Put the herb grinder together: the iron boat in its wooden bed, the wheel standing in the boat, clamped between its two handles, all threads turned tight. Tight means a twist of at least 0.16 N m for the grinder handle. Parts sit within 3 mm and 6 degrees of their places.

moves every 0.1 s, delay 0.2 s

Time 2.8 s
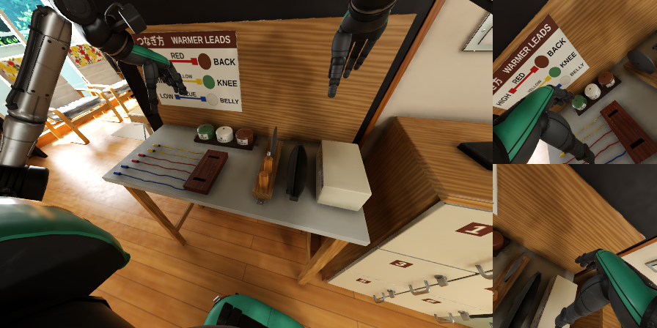C544 R548534351500600500536500593096t515488623i521606624m504606625r487607622l472604602e591520269 L447544360500600499463499407096t515512623i521394624m504394625r487393622l472396602e394550291

hold
B502505501
B506517503
B511532506
B515544508
R493501505 B517550509
B516549509
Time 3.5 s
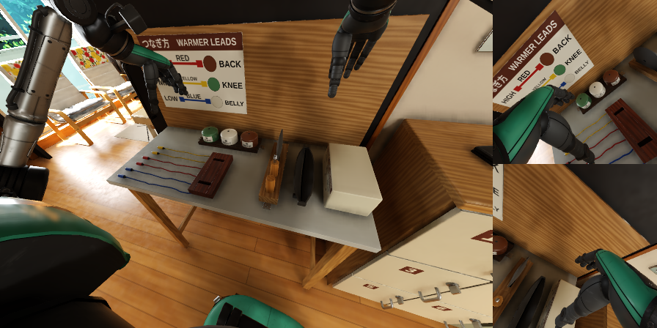C544 R548534351499600500536500593096t515488623i521606624m504606625r487607622l472604602e590520269 L447543360500600500463500407096t515512623i521394624m504394625r487393622l472396602e393550292

B514541508
B509527505
hold
hold
hold
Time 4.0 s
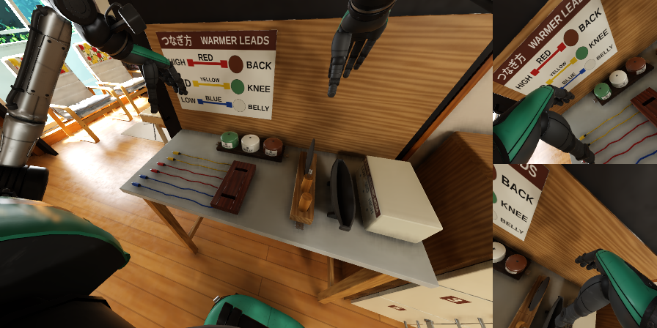C545 R548534351500600499536501593096t515488623i521606624m504606625r487607622l472604602e592520268 L447544360501600499463499407096t515512623i521394624m504394625r487393622l472396602e396550290

hold
hold
hold
hold
hold
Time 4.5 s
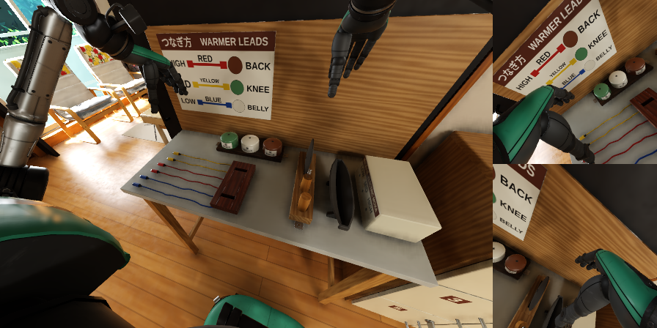C545 R548534351500600500536500593096t515488623i521606624m504606625r487607622l472604602e591520268 L447544360501600499463499407096t515512623i521394624m504394625r487393622l472396602e395550291

hold
hold
hold
R499500500
R499501499500500502500
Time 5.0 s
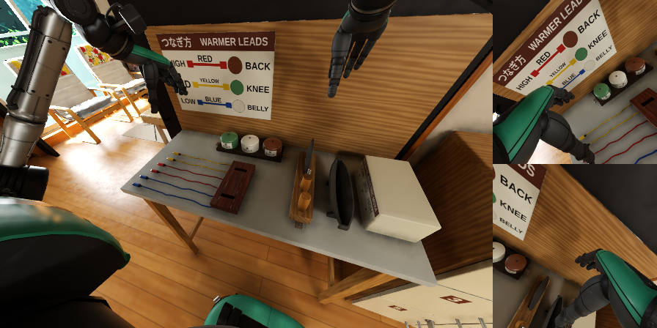C544 R548534351500600500536500593096t515488623i521606624m504606625r487607622l472604602e591520269 L447544360500600499463499407096t515512623i521394624m504394625r487393622l472396602e394550291

R497502499500500506500
R494504498500500510500e507502496
R491506497500501514500e510503494
R489506496499501518500e512503492
R487505495498502523500e514505490
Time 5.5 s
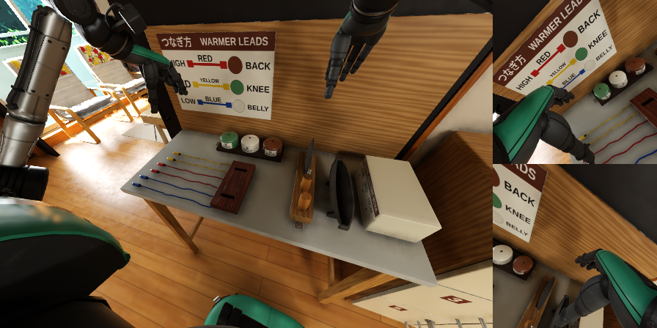C544 R546535350490600500536504593096t515488623i521606624m504606625r487607622l472604602e592521268 L447544360500600499463499407096t515512623i521394624m504394625r487393622l472396602e394550291

R484503492497503527500e516506488
R483500490496504530500e516509489
R482496488495505534500e518509487
R482491487493507538500e521510482
R484484485490510542500e522509479
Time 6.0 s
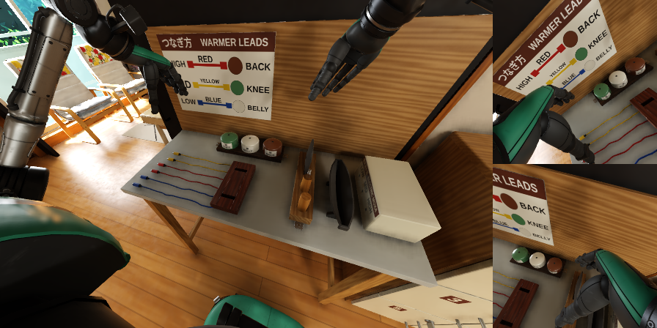C544 R535536346443582496534528590096t515488623i521606624m504606625r487607622l472604602e601525262 L447544360501600499463499407096t515512623i521394624m504394625r487393622l472396602e394550291

R487476483487511545500e522510477
R492471483484513548500e521511477
R499465485480514550500e521511474
R509460487477515552500e520511472
R519457490474515554500e520510469
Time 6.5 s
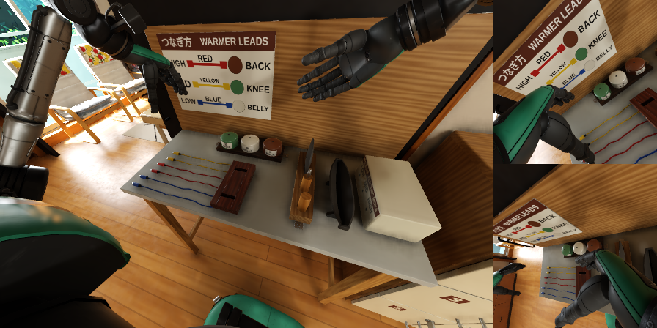C544 R528522338401517501512569572096t515488623i521606624m504606625r487607622l472604602e612529251 L447544360501600499463499407096t515512623i521394624m504394625r487393622l472396602e394550291

R529458493471516555500e519510467
R540462497468516556500e517510466
R550468501466515557500e515509465
R558477504465515558500e513507464
R564489505464514557500e511507464
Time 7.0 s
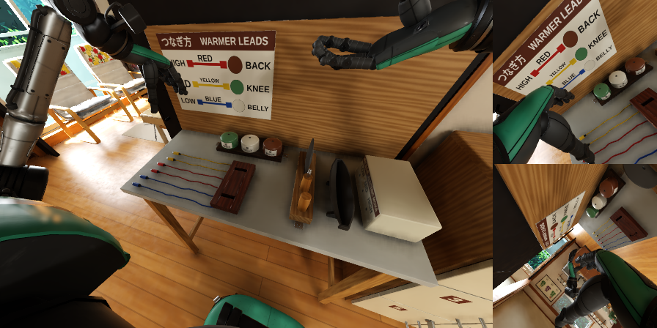C544 R542501337424445536458583537096t515488623i521606624m504606625r487607622l472604602e620533238 L447544360501600499463499407096t515512623i521394624m504394625r487393622l472396602e394550291

R567499504464514557500e509506464
R568512502464514557500e507504464
R566523499465514556500e505503465
R561533495466513554500
R554541491468513552500
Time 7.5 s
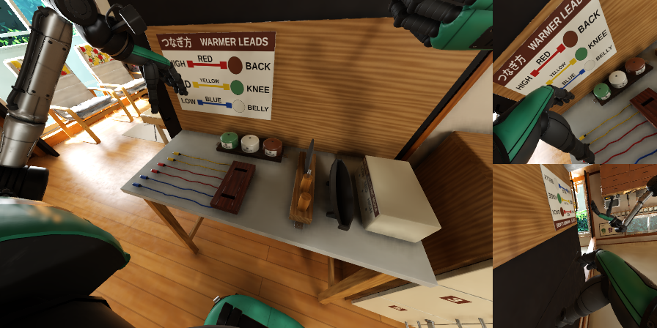C544 R582501342509455589403517518096t515488623i521606624m504606625r487607622l472604602e626536216 L447544360501600499463499407096t515512623i521394624m504394625r487393622l472396602e394550291

R547546486470514550500
R539549482471514547500
R531549478473514544500
R523547475475514540500
R516545473477513536500
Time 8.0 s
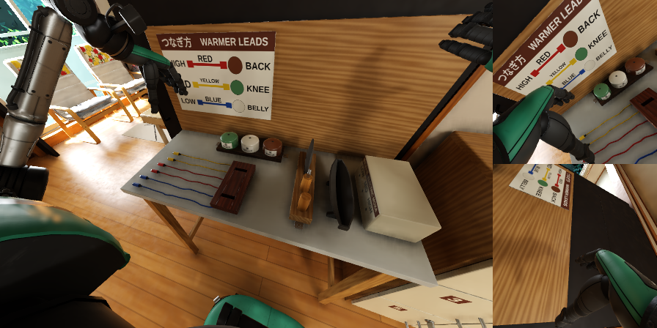C544 R606528334539530587425455549096t515488623i521606624m504606625r487607622l472604602e626534200 L447544360501600499463499407096t515512623i521394624m504394625r487393622l472396602e394550291

R511541473479512533500
R507536474481511529500
R503531476484510524500
R501525479486509520500
R499519482489507516500
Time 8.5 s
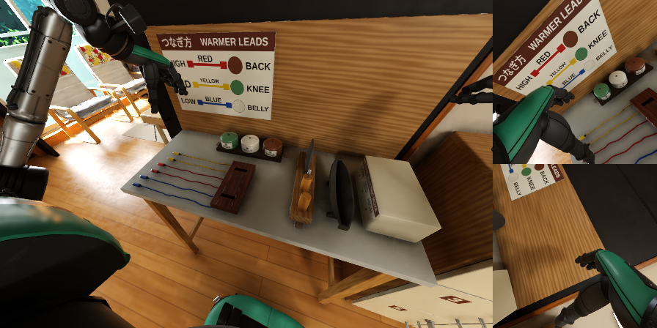C544 R611550320525576560467448579096t515488623i521606624m504606625r487607622l472604602e624532189 L447544360500600499463499407096t515512623i521394624m504394625r487393622l472396602e394550291

R499513487492505511500
R499508492495504507500
R499504496497502503500
hold
hold
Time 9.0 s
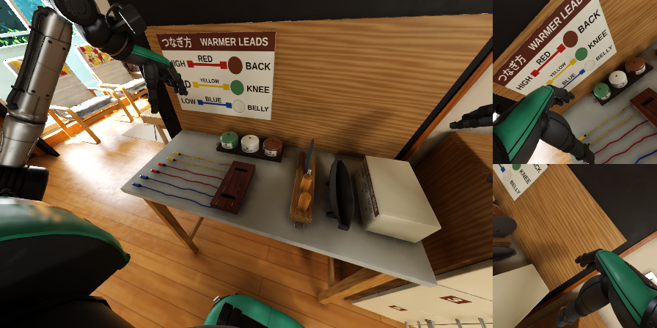C544 R610557313515586548484454587096t515488623i521606624m504606625r487607622l472604602e624532186 L447544360500600499463499407096t515512623i521394624m504394625r487393622l472396602e394550291

L501500499m500501500r500501500
R500499500500498500500t500506501i500494501m500494500r500494500l500496502 L506501498500502500500t500494501i500506501m500506500r500506500l500504502
R500500501499497499500t500511501i500489501m500488500r500488500l500491504 L513502495501505500500t500489501i500511501m500512500r500512500l500509504
R500500501499496499500t500511501i500488501m500488500r500488500 L523504492501508500500t500492501i500507501m500512500r500512500
R500500502498495499500t500512500i500488500m500488500r500488500 L531506490501511501500t500494500i500505500m500505500r500505500
R500501502498492498500t500512500i500489500m500488500r500488500l501495503 L541508487502515501500t500496500i500502500r500503500l500502502
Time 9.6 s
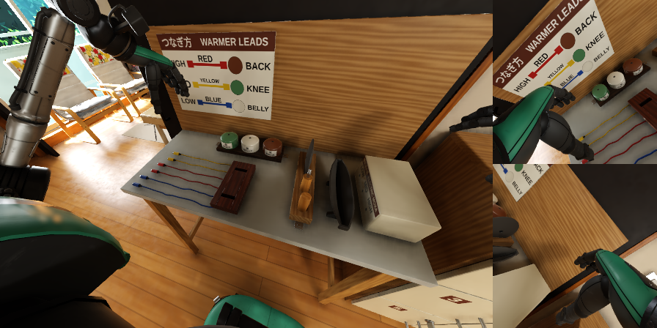C544 R610557313514587547480456587086t515496624i521596626m504597625r488598622l472598605e624532187 L450544359500600500459500409085t515504624i521403626m504403625r488403622l472402605e395551292

R500502503497490497500t500512500i500489500m500488500r500488500l501490503 L549510484502518501500t500483501i500509501m500503500r500501500
R500503503496489497500t500512500i500489500m500488500r500488500l501485503 L554511482502520501500t500499500i500502500m500502500
R500502504496488497500t500511500i500488500m500488500r500488500l500485501 L555511481503520501500t500489500i500505500m500504500
R499502504496486496500t500510500i500495500m500495500r500495500l500489500 L555511481503520500500t500507499i500498499m500499500
R499502505495484495500t500502500i500495500m500495500r500495500l500497500 L555511481502520500500m500499500
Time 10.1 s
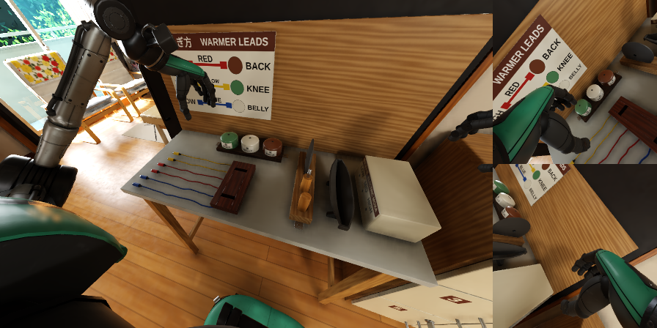C544 R610558314511588545467460586053t515513624i521580626m504581625r488581622l473585609e625532189 L470549353498600502438501422068t515492625i521410626m504408625r488407622l472405607e402555298

R498502505495483495500t500502500l500497500 L555511481502520500500
R499503505495483496500t500503499i500496499m500498499 L555511481502520501500t500503500
R499503505495484496500t501515497i500492498m500496499 L555511481503520501500i500499500
R499503505495484495500t500502500i500499500m500499500 L555511481503520501500
R498502505495483495500t500508499i500496500m500497500 L555511481502520500500
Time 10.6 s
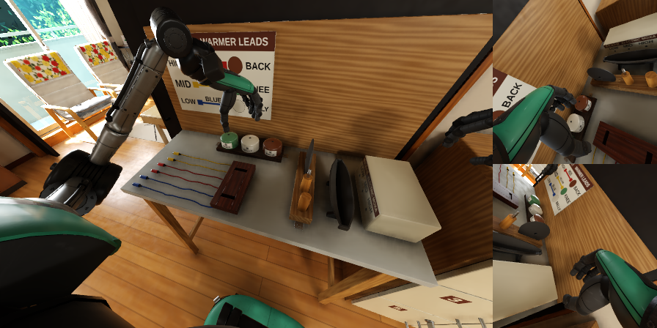C544 R609559316506591540442470576036t515521624i521571625m504572625r488572622l473574609e626534197 L498555344499600507414503449076t515499624i521408625m504408625r488407622l472406607e417560306

R498503505494483495500t499494502i500504501m500501501 L555511481502520500500
R498503505494483495500 L554511482503520500500
R498503505495483495500t500494501 L554512482503520501500
R498502505495484496500m500501500 L554512481502520500500
R498502505495484496500 L554512481502520500500
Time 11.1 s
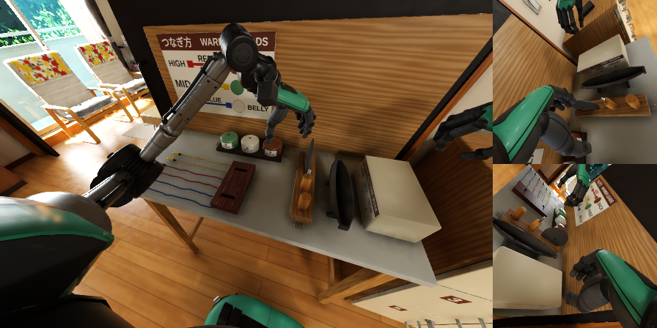C544 R608561319503594533420482557030t515525625i521570625m504570625r488572622l473574609e626536210 L526560335500599512402502482076t515499624i521408625m504408625r488407622l472406607e437563313

R498502505495485496500 L554513481503519500500
R498502504495486496500 L552516482503519501500
R499503504496488496500 L545526485502517500500
R499502503497490496500 L535537488501513500500
R498501502497492497500 L521542493501508500500
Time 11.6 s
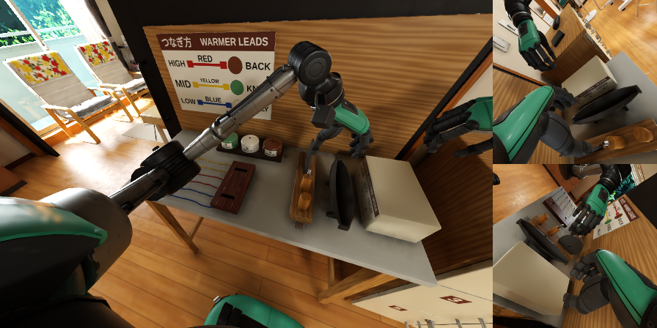C544 R607562321501597525405493532034t515523625i521571625m504571625r488572622l473574609e624537226 L556568325503599516402500520076t515499624i521408625m504408625r488407622l472406607e462562313

R498500502497493498500 L509539497501504499500
R499501502498495499500 L502529500
R499501501499496499500 L499519500
R500500500 L499508501
hold
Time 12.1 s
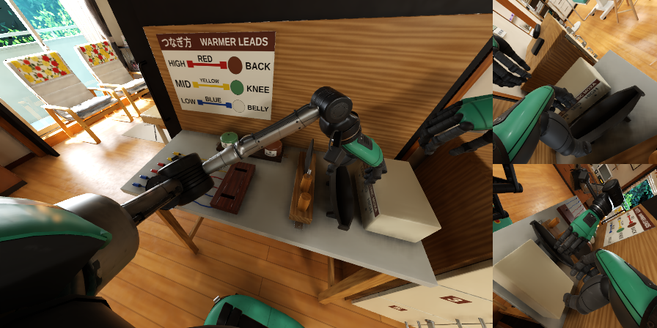C544 R606563322502598521402497519034t515523625i521571625m504571625r488572622l473574609e622537231 L565585322505598517405500530076t515499624i521408625m504408625r488407622l472406607e464569309

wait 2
L500500500
hold
L500502499
L500504498
L499511498
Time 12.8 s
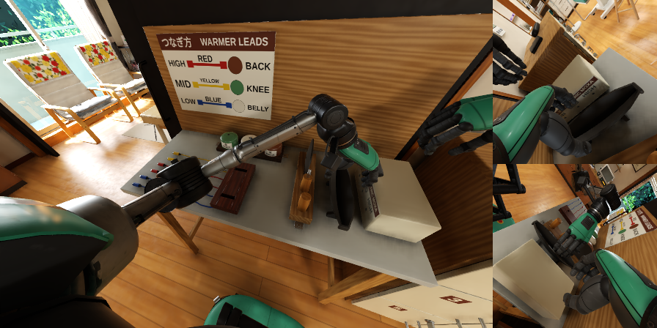C544 R606563322502598521402498518034t515523625i521571625m504571625r488572622l473574609e622537232 L564587322506598517405500530076t515499624i521408625m504408625r488407622l472406607e463569309

L499518498
L499524498499501501500
L500525499
L500522499t500495500i500505500m500505500r500505500l501505502
L499516500
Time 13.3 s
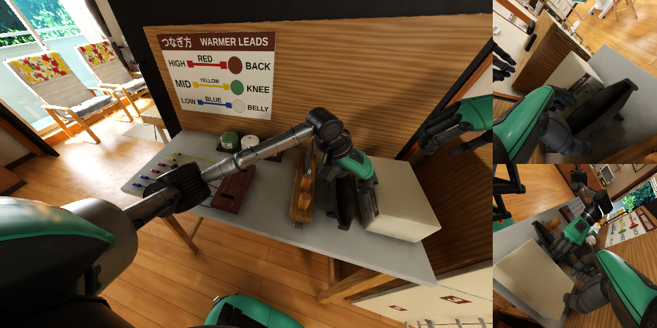C544 R606563322502598521402498518034t515523625i521571625m504571625r488572622l473574609e622537232 L564596321505599515405500531076t515499624i521408625m504408625r488407622l472406607e462573307

L499509500
Lt500491500i500505500m500502500l500501500
Lt500499500i500501500
Lt500499500i500502500m500503500r500503500l500501500
Lt500496500i500505500m500505500r500505500l499501499
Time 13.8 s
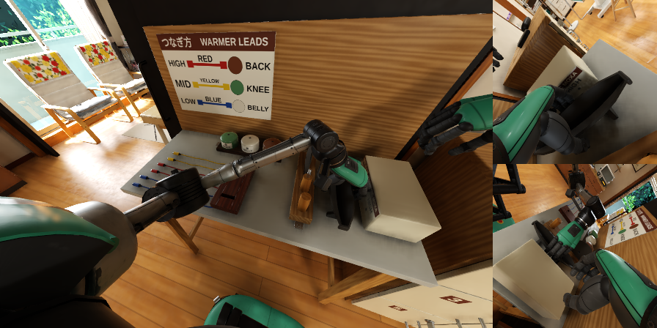C544 R606563322502598521402498518034t515523625i521571625m504571625r488572622l473574609e622537232 L564601321505599516405500531061t515490625i521415625m504413625r488412622l473413610e461575306

Lt500496500m500505500r500505500l499500499
Lt500496500i500505500m500505500r500505500l499499499
Lt500496500i500505500m500505500r500505500l499497498
Li500505500m500505500r500505500l499497498
Lt500496500i500505500m500505500r500505500l499492498
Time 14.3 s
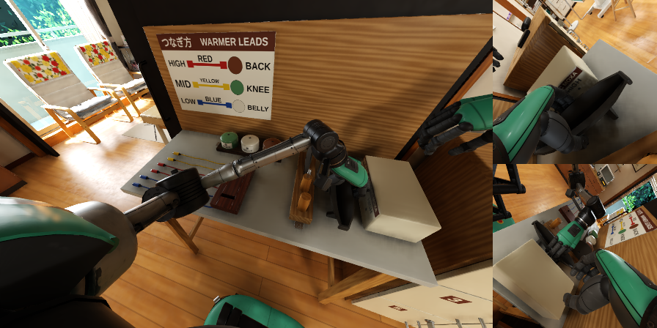C544 R606563322502598521402498518034t515523625i521571625m504571625r488572622l473574609e622537232 L564601321505599516405500531052t515487625i521420625m504419625r488418622l473418611e461575306

Lt500501500i500499500m500505500r500505500
Li500499500m500505500r500499500
Lm500505500
Lm500505500r500499500
Lt500499500m500501500
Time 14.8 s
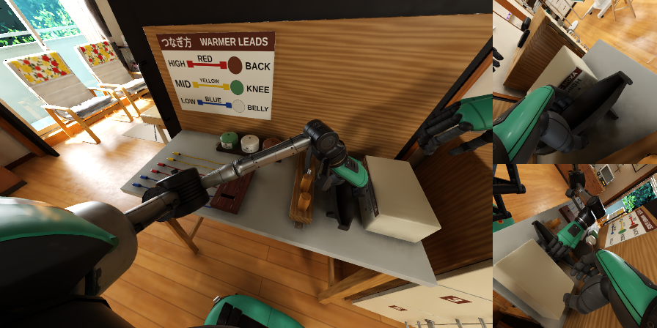C544 R606563322502598521402498518034t515523625i521571625m504571625r488572622l473574609e622537232 L564601321505599516405500531047t515487625i521422625m504428626r488421622l472410609e461575306

Lt501483498i500508499m500504499r500502500
Lt502468493i500516497m500508497r500504499l500501500
Lt503460487i499521495m500512495r500506499l500502501
Lt503464488r500507499
Lt503465488i499521495m500514495l500502501
Li500522495r500507499l500501500
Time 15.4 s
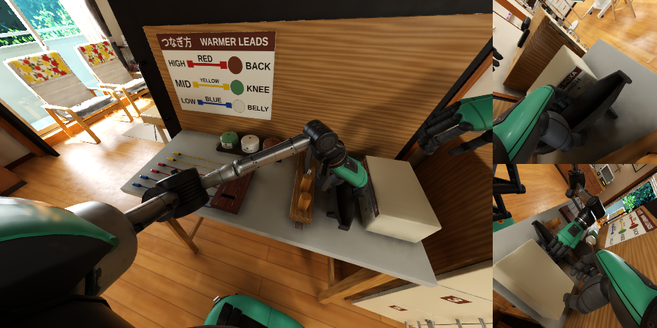C544 R606563322502598521402498518034t515523625i521571625m504571625r488572622l473574609e622537231 L564601321505599515405500531036t516478623i521426624m504430625r487422621l472411609e461575306

Lt502466489
hold
hold
L500496499
L500495499
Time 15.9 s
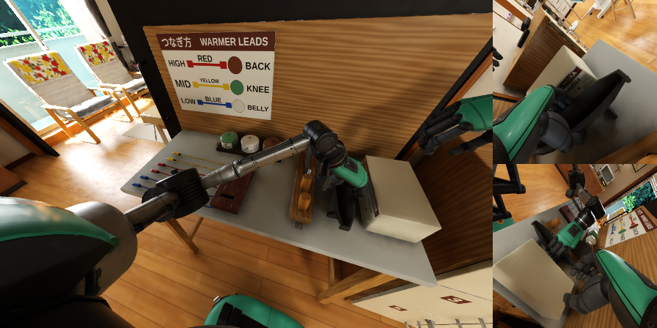C544 R606563322502598521402498518034t515523625i521571625m504571625r488572622l473574609e622537232 L564601321505599515405500531035t516479623i521426624m504430625r487424621l473416611e461575306

hold
hold
hold
L500491499
L500485499
L500473499
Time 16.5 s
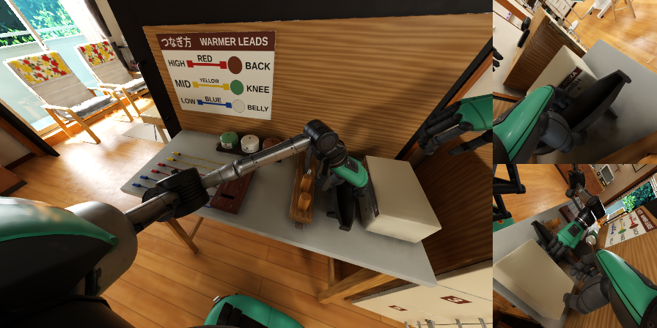C544 R606563322502598521402498518034t515523625i521571625m504571625r488572622l473574609e622537231 L564601321505599515405500531036t516479623i521426624m504430625r487424621l473416611e461575306

L499461499t501466489i499521496r501507499l499496499
R499499499 L500448499
L500442499
L500440499
L496440499
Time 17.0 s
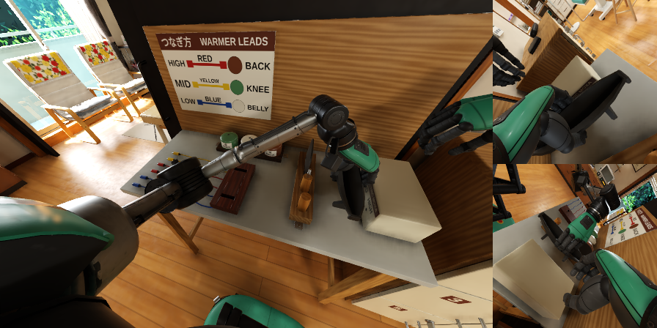C544 R606563322502598521402498518034t515523625i521571625m504571625r488572622l473574609e622537231 L564582321505599516405500531036t516479623i520426624m503430625r488424621l472413610e465567310

L487443501e499472513
R498499500 L475449504500499499500e486474514
R495499502 L460466509t500466489e469484512
R489499505 L449481511e459496507
R480500509 L443493511e453505503
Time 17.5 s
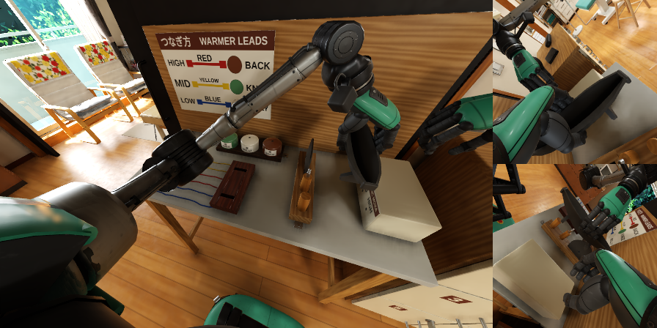C544 R605563322502598521402498518034t515523625i521571625m504571625r488572622l473574609e622536232 L555557323506599516405501530036t516479623i520425624m503430625r488424621l472413610e461555316

R472500515 L442497511e452508499
R463499520 L443501512e451509495
R456499524 L443504512
R452500526 L444510511
R451500527500500500500 L444515511
